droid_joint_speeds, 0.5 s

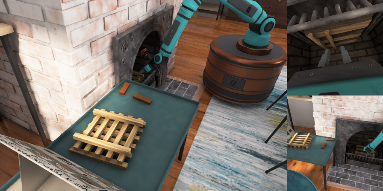R joints 87 57 99 -112 34 147, -9 -919 287, -48 -55 -68, 76 -65 -2, 34. Base. Camera 1340 -1245 1100, -77 20 -60, 23 97 3

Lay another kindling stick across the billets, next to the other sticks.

[-0.03, -0.02, 0.01, 0.05, 0.03, -0.04, 0.69, 0.000, 0.000, 0.000]
